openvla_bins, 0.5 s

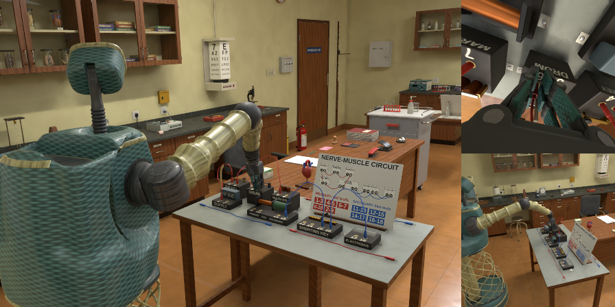R 150 175 2194, 20 87 45, -80 -12 59, 11. Base. Camera 817, -4 -97 -24

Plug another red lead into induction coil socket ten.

128 128 128 128 128 128 50 128 128 128
